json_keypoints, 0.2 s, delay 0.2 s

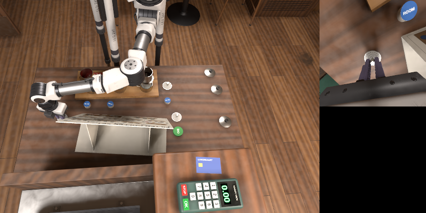R 432 -572 29, 0 -1 -100, 65 76 -1, 13. Base. Camera 980 -415 973, -35 28 -89, 49 87 7
{"arm": {"points": [431.6, -571.3, 149.2, 421.3, -584.9, 29.3, 442.4, -560.0, 29.1]}, "base": [0.0, 0.0, 0.000]}

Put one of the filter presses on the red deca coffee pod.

{"arm": {"points": [400.3, -544.2, 230.2, 391.2, -556.5, 110.3, 409.8, -534.5, 110.1]}, "base": [-0.2, -0.2, 0.000]}
